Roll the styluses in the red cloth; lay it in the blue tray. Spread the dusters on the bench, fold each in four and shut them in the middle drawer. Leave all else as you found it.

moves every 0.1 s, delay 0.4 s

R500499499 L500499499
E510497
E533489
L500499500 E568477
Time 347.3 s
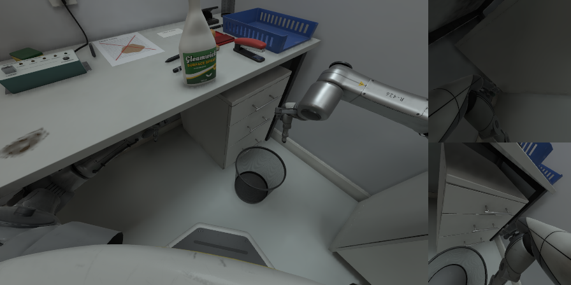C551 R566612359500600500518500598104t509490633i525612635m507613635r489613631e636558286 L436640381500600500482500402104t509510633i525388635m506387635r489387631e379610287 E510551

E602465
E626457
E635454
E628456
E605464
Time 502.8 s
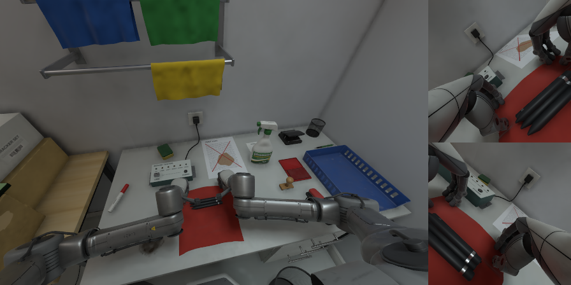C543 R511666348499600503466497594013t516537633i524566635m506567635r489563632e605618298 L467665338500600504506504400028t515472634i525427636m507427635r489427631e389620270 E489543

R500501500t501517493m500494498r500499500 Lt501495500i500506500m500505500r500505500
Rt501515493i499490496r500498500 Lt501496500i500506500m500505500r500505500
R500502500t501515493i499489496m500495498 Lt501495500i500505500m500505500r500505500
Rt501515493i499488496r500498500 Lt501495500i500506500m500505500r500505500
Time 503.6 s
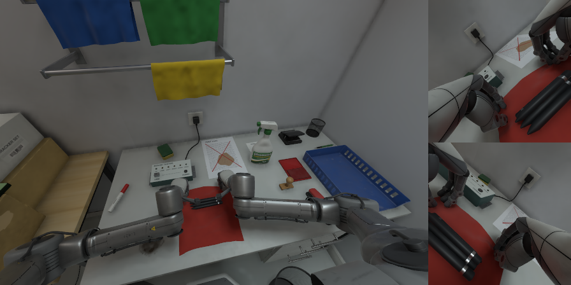C543 R511666348499600503466497594000t519549630i524561633m506562633r489561632e605618298 L467665338500600504506504400009t516464634i525439636m506438635r489437631e389620270 E489543

Rt501515493 Lt501495500m500505500r500506500
Rt501515493 Lt501494500m500504500
Rt501516493i498486495 L499501500t501493500
Rt501516493 Lt501492499
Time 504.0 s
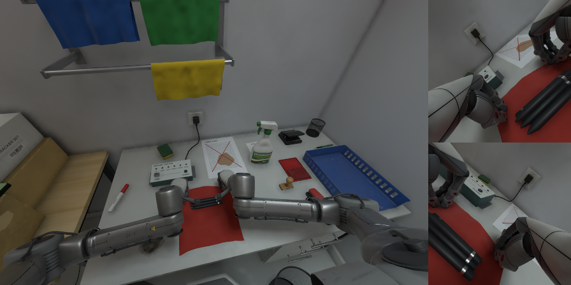C543 R511666348499600503466497594000t519551630i524560634m506561634r489560632e605618298 L467666338500600504506504400000t517459635i525447636m507444635r489444632e389620270 E489543

Rt501516493m499494498r500499500 Lt502487496i498506498m500504498
Rt501517492i498486494m499493498 Lt503476490i496513495m499507496
Rt501517492r500498500 L500501499t504467484i494519491m499510494
Rt501517491i498485494 L500501499t504468484
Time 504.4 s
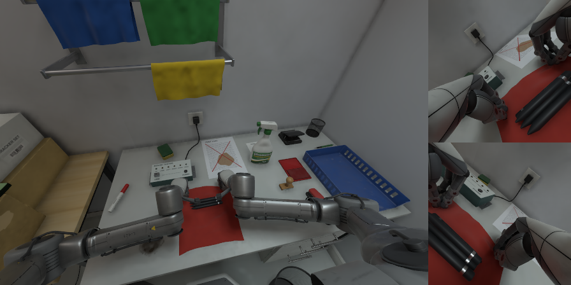C543 R511666348499600503466496594000t519551630i524560634m507561634r489558632e605618298 L466665338500600504506504400000t517457636i526446636m507448636r489449632e389620270 E489543

Rt501517491m500494497 Lt504470485
R500502499t501518491 L500501500t503471485
Rt501518491 Lt503471486
Rt501518491 Lt503471486
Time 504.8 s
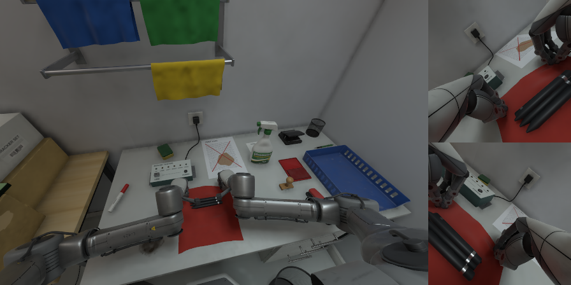C543 R511666348499600503466496594000t519551631i524560635m506559634r489557632e605618298 L466666338500600504506504400000t518452634i526446636m507449635r489449632e389620270 E489543

R500503499t501518491 L500502499t503471486
Rt501518491 Lt503471486
Rt501518491 L500501499t503471486
Rt501518491 Lt503471486
Rt501518491 Lt503471486
Rt501518491 Lt503471486
Rt501518491 Lt503471486
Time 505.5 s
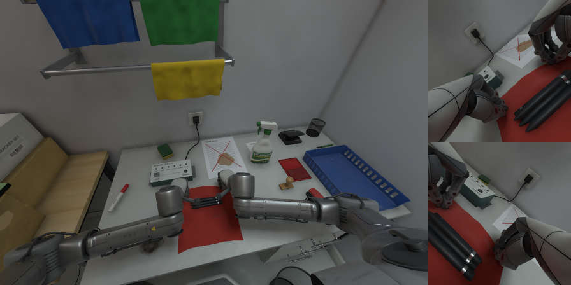C543 R511666348499600503466497594000t519551631i525560635m506559634r489556632e605618298 L466666338500600504506504400000t518452634i526446636m508450635r489449632e390620270 E489543

R501502499t501518491 L500500499t503471486
R501498498t501518491 L500497499t503471486
R500495497t501518491 L500494498t503471486
R500492497t501518491 L500491498t503471486
R500490497t501518491r500499500 L500490498t503471486
R500489498t501518491 L500490498t503471486
R500491498t501518491m500494497 L500491498t500502500i499501499m499496500r500496500
R500494499t501518491 Li499499499
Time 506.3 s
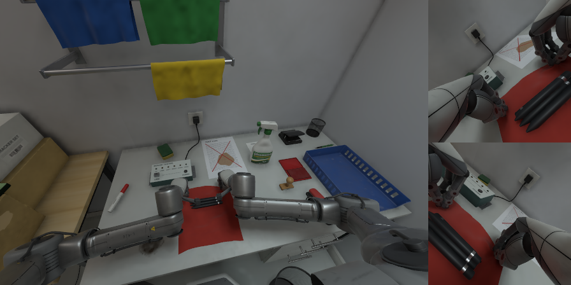C543 R511665347499600503466497594000t519551631i525560635m506558634r489556632e606618297 L467664338500600504506504400000t518452634i526446636m508450635r489449632e389620269 E489543

Rt501518491
Rt501518491 Lt501487495i497508497m499501499
Rt501518491 Lt502484494i497511496m499503499
Rt501518491 L499499499499500500500t501488495i498508497m500501499r500499500
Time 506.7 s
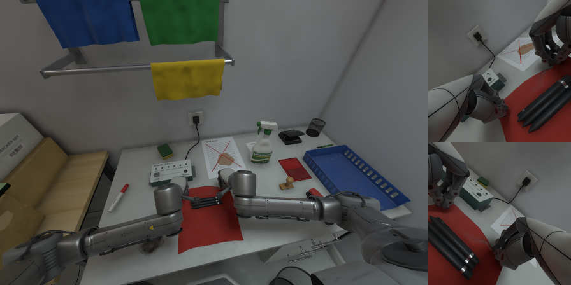C543 R511661347499600503466497594000t519551631i525560635m506558634r489555632e606617298 L467661337500600504506504400000t518453634i526445636m507448634r489447631e389620270 E489543

Rt501518491 L497499502497500500500t500501499i500498500m500492502r500491501
Rt501518491 L496500504496500500500t497517501i502482502m500482503r500485501
Rt501518491 L497503503t496523501i500478500m500470504r500477500
Rt501518491 L498506501t496525501i500481500m500480500r500482499
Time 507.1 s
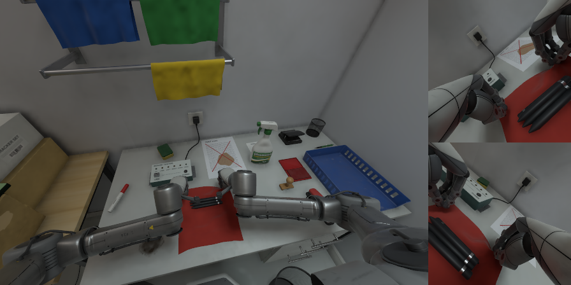C543 R511661347499600503466497594000t519551631i525560635m506558634r489555632e606617298 L467661337499600504506504400000t518451634i526444636m506448634r489445632e389619270 E489543

Rt501518491 L499507499i498490498m500489498
Rt501518491 L500507499m500498498
Rt501518491 L500508499
Rt501518491 L500507499
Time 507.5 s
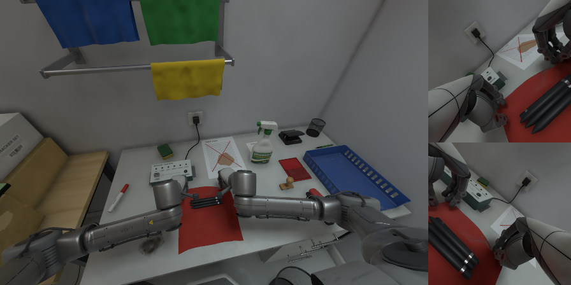C543 R511661347499600503466497594000t519551631i525560635m506558634r489555632e606617298 L465662338499600500506500400028t515469634i527426637m506424638r489426632e389618271 E489543

Rt501518491 L500504499
Rt501518491 Lt500499500
Rt501518491
Rt501518491
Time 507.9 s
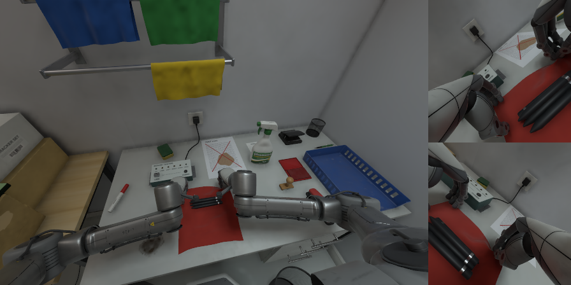C543 R511661347499600503466497594000t519551631i525560635m506558634r489555632e606617298 L465665338499600500506500400044t514480634i525419635m506419635r489419631e389619270 E489543

Rt501518491
Rt501518491 L500501499
Rt501518491
Rt501518491 L500502499
Rt501518491 Li500500501
Rt501518491i497485494
Rt501518491 Lm501500500
Rt501518491
Rt501519491 Lt500500499i500499500
Rt501519491
Rt501519491 Lm499500500
Rt501519490i497484493m500494497 Lt500498500i500503500m499502500r500503500
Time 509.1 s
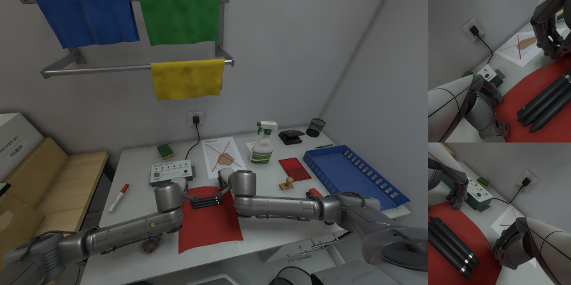C543 R511661347499600503466497594000t519551631i525559635m506558634r489555632e606617299 L465666339500600500507500400043t514479634i525420636m507419635r489419631e389620270 E489543

Rt501519490r500499500 Lt501496501i500505500m500505500r500505500
Rt501519490 Lr500505500
Rt501519490 L500503498t501496500i500506500m500505500r500505500
Rt501519490 Lt501495500i500505500m500505500r500505500
Rt501519490 Li500506500m500505500r500505500
Rt501519490 L500502498t501496500i500506500m500505500r500505500
Rt501519490 Lt501496500i500506500m500505500r500505500
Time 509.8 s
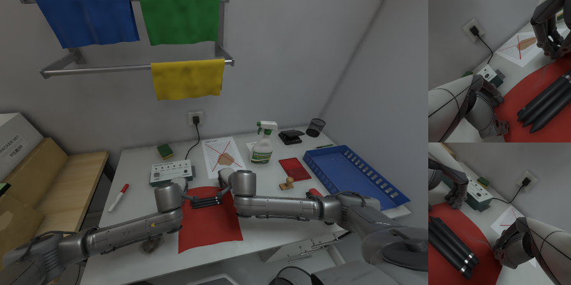C543 R511661347499600503466497594000t519551631i524560635m506558634r489554632e606617299 L465666339500600501507501400037t514477634i525423636m507423635r489423631e389620270 E489543

Rt501519490 Lt501496500i500506500m500505500r500505500
Rt501519490 Lt501496500i500506500m500505500r500505500
Rt501519490 Lt501496500i500506500m500505500r500505500
Rt501519490 Lt501495500i500506500m500505500r500505500
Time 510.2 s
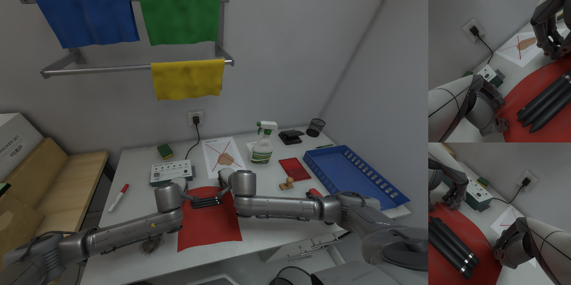C543 R511661347499600503466497594000t519551631i524560635m506558634r489554632e606617299 L465666339500600501507501400027t515472634i525428636m507429635r489429631e389620270 E489543

Rt501519490 L499503499t501495500i500507499m500505500r500505500
Rt501519490 Lt501495500i500507499m500505500r500505500
Rt501519490 L499502498t501495500i500506500m500505500r500505500
Rt501519490 Lt501494500i500505500m500506500r500505500
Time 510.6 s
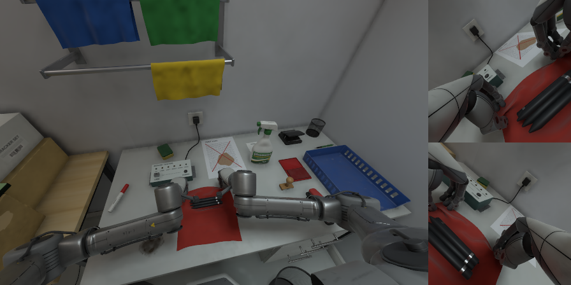C543 R511661347499600503466497594000t519551631i524560635m506558634r489554632e606617299 L465665339500600500507500400017t515468634i525435636m507435635r489436631e389620270 E489543

Rt501519490 Lt500499500i500505500m500506500r500506500
Rt501519490 Li500506499m500506500r500505500
Rt501519490 Lt501494499i499502499m500502499
Rt501519490 Lt502482495i498507497m499504497
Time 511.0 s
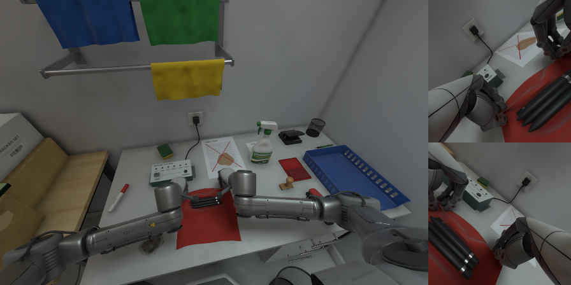C543 R511661347499600503466497594000t519551631i524560635m506558634r489554632e606617299 L465666339500600500506500400006t516464635i525442635m507441636r489442632e389620270 E489543

Rt501519490 Lt504471490i497511495m499507496
Rt501519490 Lt504467486i496515493m499509495
Rt501519490 L500501499t504469486
Rt501519490 Lt504469486
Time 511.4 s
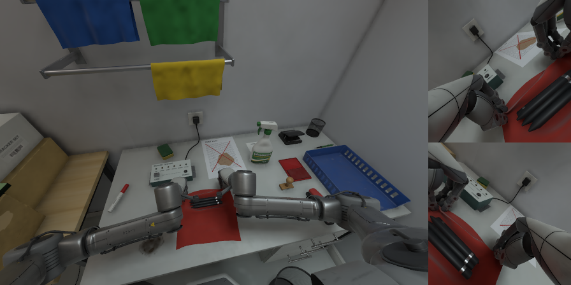C543 R511661347499600503466497594000t519551631i524560635m506558634r489554632e606617299 L465665339500600500506500400002t516464635i525447635m507445636r489448632e389620270 E489543

Rt501519490 L499502499t504470486m499509496
Rt501519490 L499502499t504470486
Rt501519490 Lt504470486
Rt501519490 Lt504470487
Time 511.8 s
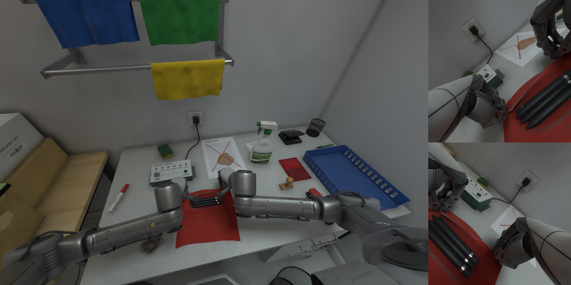C543 R511661347499600503466497594000t519551631i524560635m506558634r489554632e606617299 L465665339500600500506500400000t517459634i527447635m507446635r489448632e389620270 E489543

Rt501519490 Lt504470487i494516493
Rt501519490 L499500499t504470487
R500499497t501519490 L499495496501500500500t504470486
R501498496t501519490 L500490494502500500500t504469486i495517492m500509496
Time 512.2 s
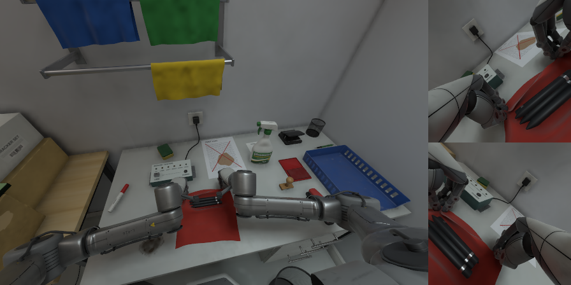C543 R511661347499600503466497594000t519551631i524560635m506558634r489554632e606617299 L465665339500600500506500400000t517459634i527447635m506446635r489448632e389620270 E489543

R501497495t501519490 L500486492503500500500t504469486
R502496494t501519490 L501485492503501500500t504469486
R502495491501500501500t501519490 L501488490503500500500t504469486i495518492
R503494489503500501500t501519490 L501492489503500500500t504469486
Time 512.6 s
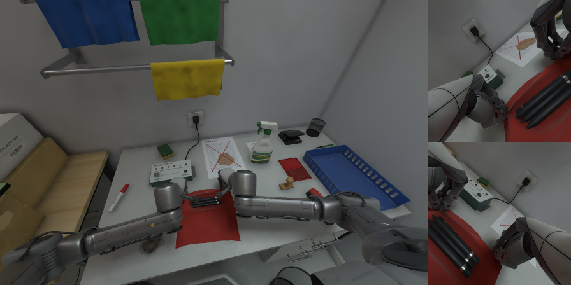C543 R511661346499600503466497594000t519551631i524560635m506558634r489554632e606617298 L465664338500600501506501400000t517458634i525446636m506448635r489448632e389620269 E489543

R503494488503500501500t501519490 L501494488503500500500t504469486
R503494487503500501500t501519490 L502494487503500500500t504469486
R503494488503500501500t501519490 L502494487503500500500t504469486e498501496
R503495488503500501500t501519490e505501493 L502495488503500500500t504469486
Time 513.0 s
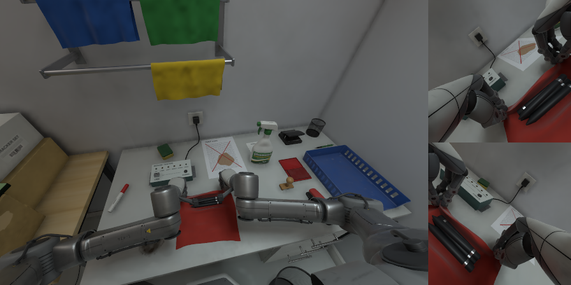C543 R512659344499600504466496594000t519551631i524560635m506558634r489554632e607617297 L466659334500600505506505400000t517458634i525446636m508447635r489448632e388620268 E489543

R503498487504500501500t501519490e506502491 L502497487504500501500t504469485
R503500485505500501500t501519490e506503487 L503500485505500501500t504469486
R504500484505500502500t501519490e505504485 L503501484505500500500t504469486
R504500484504500502500t501519490 L503501484505500500500t504469486
